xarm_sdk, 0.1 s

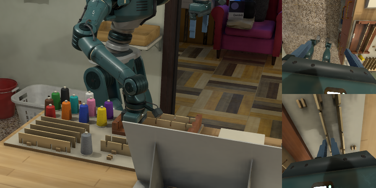R 427 -592 43, 0 0 -100, 21 -98 0, 14. L 410 -75 324, 0 0 -100, 0 -100 0, 110. Base. Camera 1154 -1819 772, -47 81 -36, 86 51 3
right.set_servo_cartesian([427.5, -591.8, 43.1, -180.0, 0.0, 12.0])
right.set_gripper_position(110)
left.set_servo_cartesian([409.8, -75.4, 323.5, 180.0, 0.0, 0.1])
left.set_gripper_position(850)
base.move(0.0, 0.0, 0.0)

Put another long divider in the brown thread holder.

right.set_servo_cartesian([427.5, -591.9, 43.3, -180.0, 0.0, 12.0])
right.set_gripper_position(2)
base.move(0.0, -0.1, 0.0)
